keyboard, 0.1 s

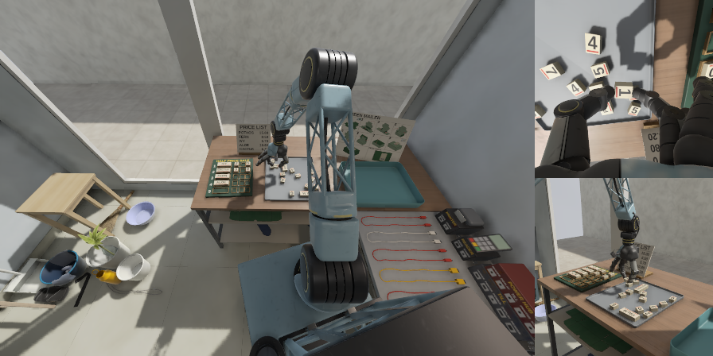R 56 830 776, -3 100 1, -98 -3 19, 29, tips 0 -28 176, 30 115 165, 0 24 178, -30 115 165. Camera 908, 0 78 62, 100 0 0

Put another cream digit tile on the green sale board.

> a23 f1 e8 x15
